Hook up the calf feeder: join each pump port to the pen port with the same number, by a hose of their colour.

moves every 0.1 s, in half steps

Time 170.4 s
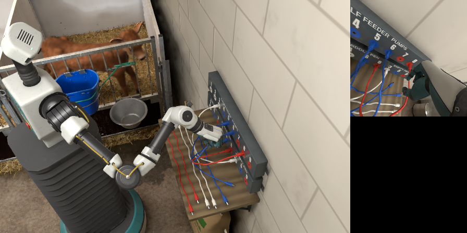C548 R532775453510598486600490502011t515529624i515565625m506543574r490540566l479540559e446762411

R503538486476468507500
R505540488478466503500
R504542492480466501500
R502542498482464499500
R500542502484464497500
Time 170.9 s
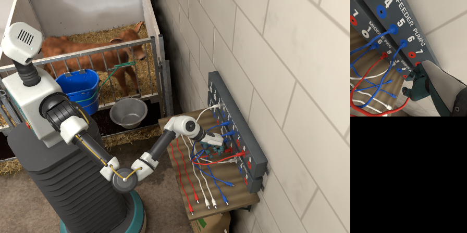C548 R533786450515595471594496533011t515529624i515565625m506543574r490540566l479540559e443762407

R502542504484464495500
R502542504484462495500
R504544504486462493500
R504542504486462491500
R504542502487464489500
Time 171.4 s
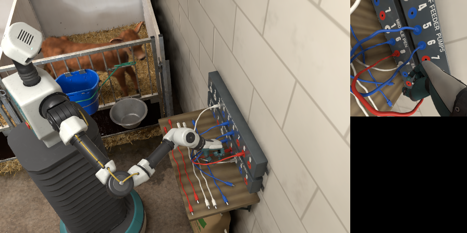C548 R535797450530589466578497562011t515529624i515565625m506543574r490540566l479540559e439763403

R506542500487464487500
R506542498487464487500
R508542496487464485500
R510540495487464485500
R515542491487466483500
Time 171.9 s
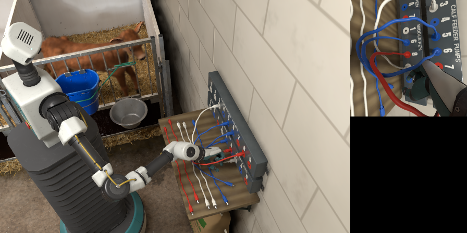C548 R539808449551580469555498584011t515529624i515565625m506543574r490540566l479540559e435765401

R521540485487466481500
R525544479487470479500
R531544478489478483500
R535544478491486487500
R529532485
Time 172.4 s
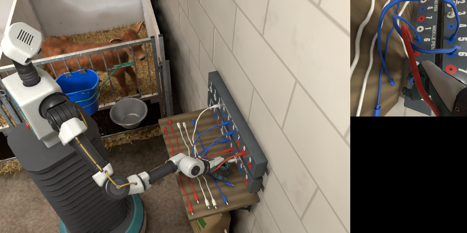C548 R547820444567570473537500593011t515529624i515565625m506543574r490540566l479540559e433772406

R519520491
R508508496500498500500
hold
hold
hold
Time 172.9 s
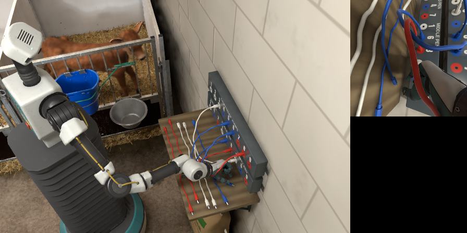C548 R549822443567569474536500593011t515529624i515565625m506543574r490540566l479540559e434774409

R496520504500504500500
R498544504500506500500
R498554504
R498542504
R496532502
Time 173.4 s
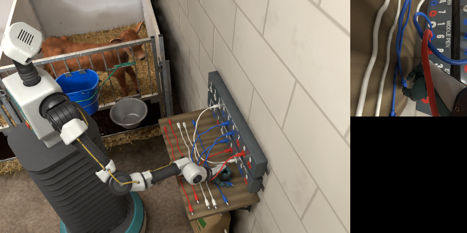C548 R549832443566570472539500592011t515529624i515565625m506543574r490540566l479540559e433779415

R498522502
R498510500
R496508500
Rt501504500i500497500
hold
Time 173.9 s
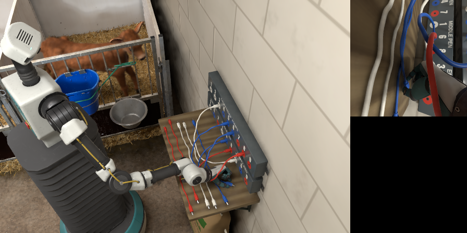C548 R549833444567569472538500592009t514530624i515564625m506543574r490540566l479540559e433780417

Rt501505500i500496500
Rt501505500i501496500
Ri501495500
Rt501505500i501495500
Rt501500500i501494500
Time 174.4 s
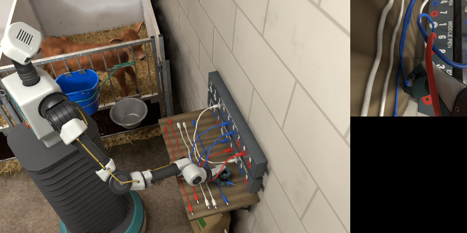C548 R549833444567569473538499592004t514534625i515562626m506544574r490540566l479540559e433780417

R496508496t502512496i502487496m500500499r500500499l500500499
Rt503524490i504476489m500500497r500500497l500500497
Rt504532484i507467482
Rt504530485m500500497r500500497l501500497
Rt507530486m500500497r500500497
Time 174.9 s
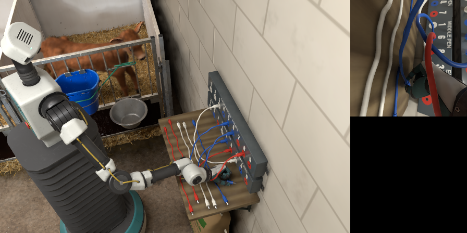C548 R549833444567569473538499592000t510537623i516559625m506544571r491540562l479540556e433780417

Ri505468483m500500497l501501498
Rt509531485m500500497r500500497l500500498
hold
Rm500500497r500501497l500500498
R496504496t505522492i504478491m500500498r500500499
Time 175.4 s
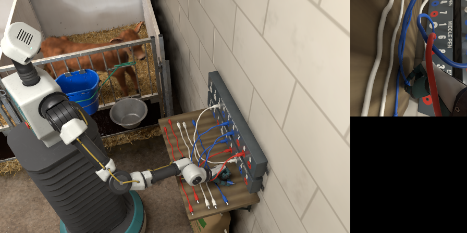C548 R549833444567569473538499592000t511537623i516559625m506544566r491540558l479540553e433780417

R498492498t501505499i501495499m500500501r500500501l500500501
R500482502t500498500i500501500
R503480510t500497500i499503500
R503486518t500496499i499503499
R503492524
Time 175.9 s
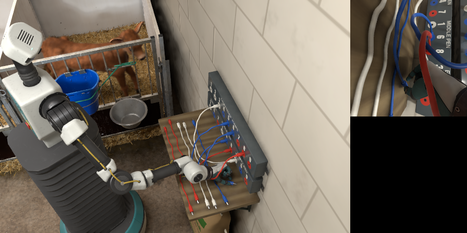C548 R550831445566570472539500592005t511533624i515562625m506544568r491540559l479540554e434780417

R503496520t501497500i500501500m500500501r500500501l500500501
R502502508m500500502r500500502
R496510496
R494516494t502500501i500499500
R496520496
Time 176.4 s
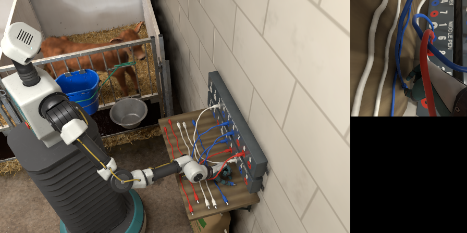C548 R550833446567569472538500592011t508528624i515563625m507544569r491540561l478540555e434781419

R498514500t505501500
Rt509502500i500498500m500500505r499500504l500499505
Rt508502500i501495500r499500505
Rt507502500
Rt506502500i501494500
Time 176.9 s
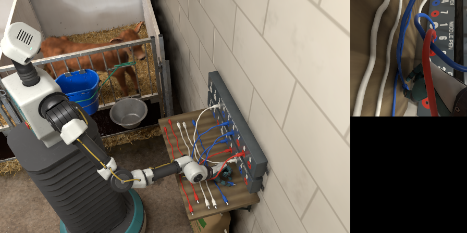C548 R550833446567569472538500592012t509525624i515561626m507544574r490540566l478539560e434781420

Ri501493500
Rt506502500i501493499
Ri501491499
Rt506508499i501491497m500500499r500500499l501500499
Rt507520496i504481492m500500497r500500497l501500497
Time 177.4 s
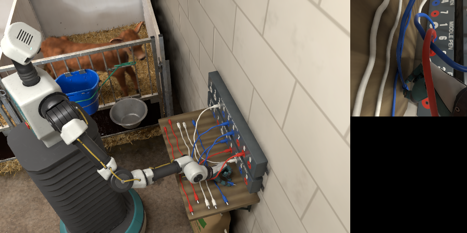C548 R550833446567569472538500592007t509525624i517551626m507544574r490540566l479539559e434781420

Rt508532490i506472485
Rt509535487i506471482m500500497r500500497l501500497
Rm500500497r500500497l501501497
Rt510533487i506471483m500500497
Rt510533487i506470483m500500497r500500497l500500498
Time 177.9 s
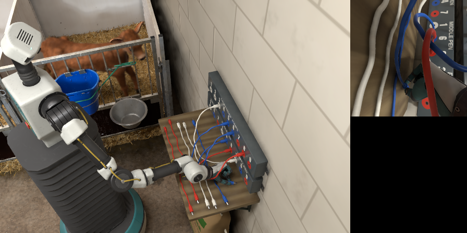C548 R550833447567569472538500592001t507531623i517550625m507544569r490540561l479540555e434781420

Rt511534486i507469482m500500497l500500498
Ri507468482m500500497r500501497l500500498
hold
R496504500t512532488i506470483m500500498l500500499
R496492500t513522494i504483491m500500502r500500502l500500501
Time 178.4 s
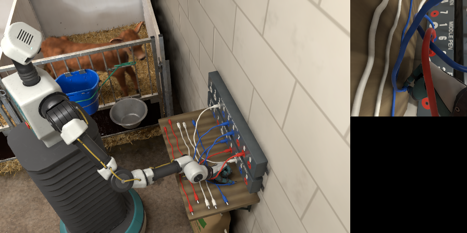C548 R551833447567569473538500592000t502537621i518543623m507544565r490541558l479540553e434781420

R496482502500502502500t513502501i499508501m500500506r500499504l500501504
R503480510t506481506i495533509m500499508r500502506l500499504
R505488520i495531509m500500506r500501505l500499503
R505494524i495528508l500500502
R503496520t505491503i497517504m499500502l501500502
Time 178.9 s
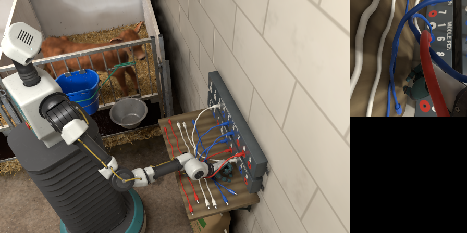C548 R551831449566569472539500592005t514533623i516561625m507544573r490541565l478539557e435781421

R501500510i499504501r500499501
R500508500i500499500r500499501l501500501
R498514498m500501501l500500501
R498518498
hold
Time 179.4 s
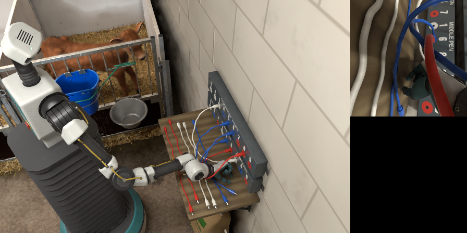C548 R552833449567569473538499592009t514530624i515564626m506544575r490540566l479539559e435782423

R496508500
Rt501505500i501494500m500500499
hold
Rt501505500i501493500
Rt501505500i501491499
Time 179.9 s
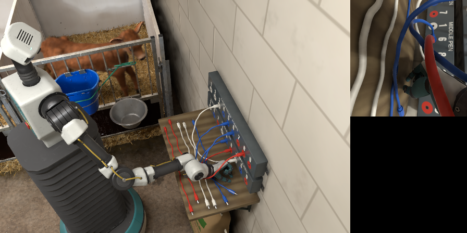C548 R552833450567569473538498592003t515535625i515561627m506544574r490540566l479539559e435782423

Rt500505500i501490499
Rt500505500i501490499
Rt500505500i501490498
Rt501505500i502490497
Rt500506500
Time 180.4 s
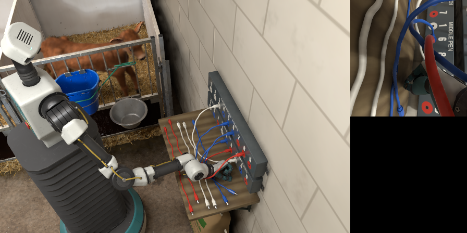C548 R552833449567569473538498592000t515541625i516553626m506544574r490540566l479539559e435782423

Rt500506499
Ri501496499
Rt502516493i503483493m500500498r500500498l500500499
Rt504527486i506471486m500500497r500500497l501500497
Rt505533482i508464480m500500497r500500497
Rt505531483m500500497r500500497l501501497
Rm500500497r500500497
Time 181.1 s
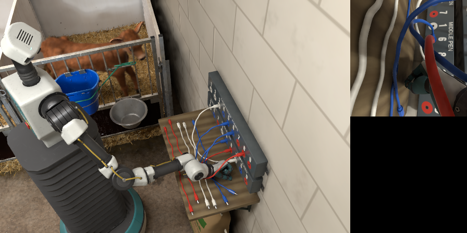C548 R552833449567569473538498592000t512546623i516553626m506544571r490540562l479539556e435782423

Rm500500497r500500497l500500498
Rm500500497r500500497l500500498
Rm500500497l500500498
Rm500500497r500501498l500501498
Rm500500497l500501498
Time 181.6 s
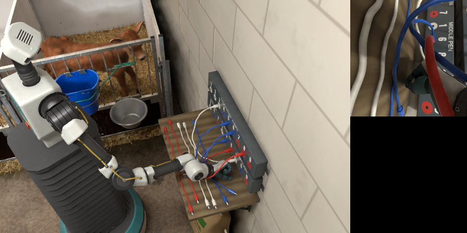C548 R552833449567569473538498592000t512546623i516552626m506544566r491540558l479540553e435782423

Rm500500497r499501498
Rm500501498r499501499l500501499
Rr500501499l500501499
Rr500502499
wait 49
R498504500
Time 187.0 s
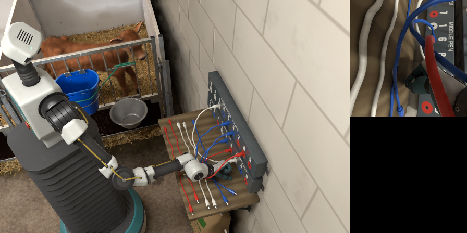C548 R552833449567569473538498592000t512546623i516552626m506545563r490543556l478542551e435782423

R498498500t506524488i506471485m500499501r500500501l500500501
R498484500t504506496i502490494m500499505r500497503l500500503
R498472498t503488500i499508499m500499508r500497506l500499505
R496468492t502485501i498513500r500499505l501498506
R493468486r500500504l501498505
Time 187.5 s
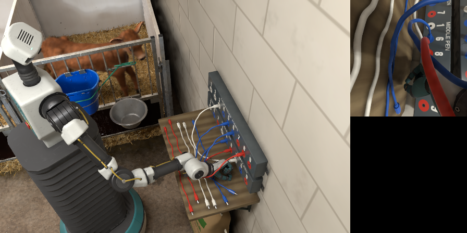C548 R551830449567569473539500592000t514539623i516555624m506544570r490540561l478541555e435781420

R489464479i499508501m500500504
R485462477m500500503r500500502
R487468479i500501500r500500502l500500501
R489478485i500499500r500500502
R494486494
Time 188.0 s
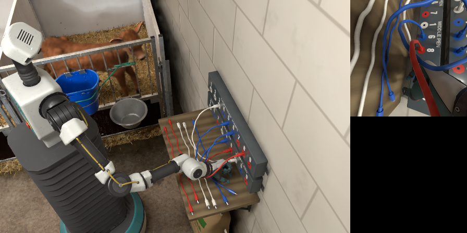C548 R549823444566569472539500592011t515529625i515565626m507544574r490540565l479539559e434775411

Rr500500501
hold
hold
R499496490500502500500
R501496476502506502500
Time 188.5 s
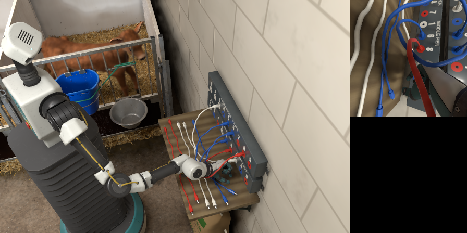C548 R549822442566570471540500592011t515529625i515565626m507544574r490540566l479539559e434775410

R504496468504514504500
R503496472504520506500
R503496476504522506500
R503496480504518506500
R501496482504512504500
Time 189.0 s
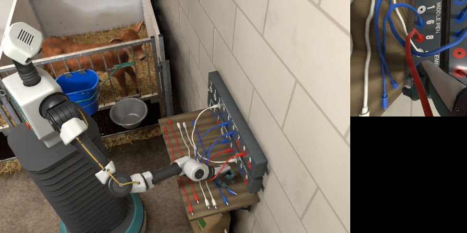C548 R550822435557574464554500584011t515529625i515565626m507544574r490540566l479539559e435774410

R501496486502508502500
R498496492
hold
R496496500
hold
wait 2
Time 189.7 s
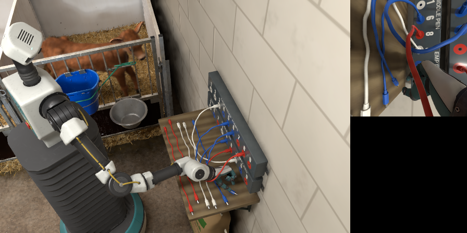C548 R551822433555574462556500583011t515529625i515565626m507544574r490540566l479539559e435773410

R498518500
R498540502
R496550502
R496542502
R496532502
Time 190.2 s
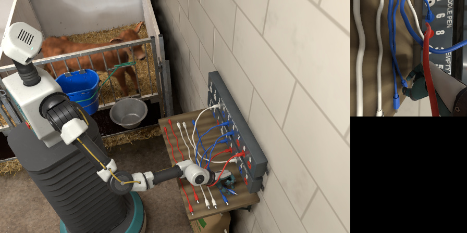C548 R551832433555575462556501583011t515529625i515565626m507544574r490540566l479539559e435778415

R496522502
R498510500
R496506500t501500500
Ri500501500
Rt501506500i501495500
